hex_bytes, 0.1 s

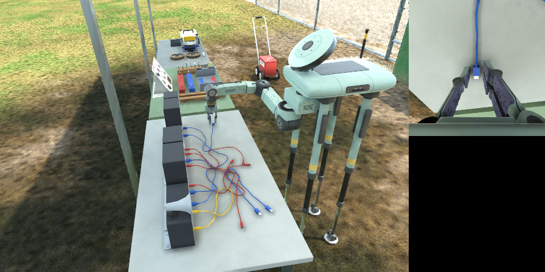R -8 942 1704, 1 99 15, -100 0 9, 26. Base. Camera 1808, -4 53 85, 100 7 0

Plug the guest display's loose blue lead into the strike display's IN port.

81180085C800800800C8B800800800
